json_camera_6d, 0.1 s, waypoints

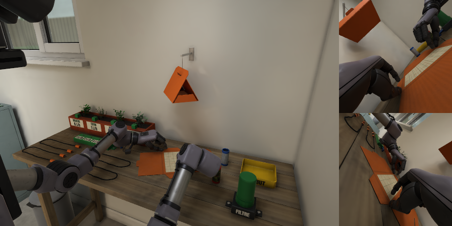R 67 235 857, 6 66 75, -54 -61 58, 5, tips 14 31 125, 22 59 125, 5 44 74, -11 40 66, -27 37 59. L -32 176 1011, 68 61 42, -73 65 24, 4, tips 14 -32 124, 22 -59 125, 5 -44 75, -11 -40 66, -27 -37 59. Base. Camera 549, -2 -93 -36
{"right": {"position": [0.067, 0.235, 0.857], "rotation": [-0.837, 0.445, -0.318, -0.543, -0.609, 0.579], "gripper": 0.005, "thumb": [0.014, 0.031, 0.125], "index": [0.022, 0.059, 0.125], "middle": [0.005, 0.044, 0.074], "ring": [-0.011, 0.040, 0.066], "little": [-0.027, 0.037, 0.059]}, "left": {"position": [-0.032, 0.176, 1.011], "rotation": [0.125, 0.464, -0.877, -0.725, 0.646, 0.238], "gripper": 0.004, "thumb": [0.014, -0.032, 0.124], "index": [0.022, -0.059, 0.125], "middle": [0.005, -0.044, 0.075], "ring": [-0.011, -0.040, 0.066], "little": [-0.027, -0.037, 0.059]}, "base": [0.000, 0.000, 0.000]}

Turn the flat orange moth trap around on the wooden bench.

{"right": {"position": [0.066, 0.236, 0.858], "rotation": [-0.834, 0.444, -0.328, -0.549, -0.610, 0.571], "gripper": 0.003, "thumb": [0.015, 0.034, 0.124], "index": [0.022, 0.059, 0.125], "middle": [0.005, 0.044, 0.074], "ring": [-0.011, 0.041, 0.066], "little": [-0.027, 0.037, 0.059]}, "left": {"position": [-0.033, 0.179, 1.009], "rotation": [0.123, 0.461, -0.879, -0.724, 0.648, 0.238], "gripper": 0.003, "thumb": [0.016, -0.033, 0.124], "index": [0.021, -0.059, 0.125], "middle": [0.005, -0.044, 0.075], "ring": [-0.011, -0.040, 0.066], "little": [-0.027, -0.037, 0.059]}, "base": [0.000, 0.000, 0.000]}
